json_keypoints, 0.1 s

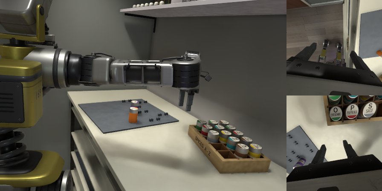R 200 -612 152, 0 0 -100, -98 -18 0, 56. L 402 37 271, 0 0 -100, 0 -100 0, 110. Base. Camera -685 -275 444, 95 -16 -27, -14 -99 10
{"right": {"points": [201.0, -611.9, 272.1, 237.8, -605.2, 152.0, 163.2, -619.0, 152.3]}, "left": {"points": [401.9, 37.2, 391.5, 401.9, -27.8, 271.5, 401.8, 102.2, 271.5]}, "base": [0.0, 0.0, 0.000]}

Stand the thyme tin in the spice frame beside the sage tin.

{"right": {"points": [249.3, -574.2, 272.1, 281.4, -554.7, 152.0, 216.6, -594.4, 152.3]}, "left": {"points": [402.0, 37.3, 391.6, 402.0, -27.8, 271.6, 401.9, 102.2, 271.5]}}
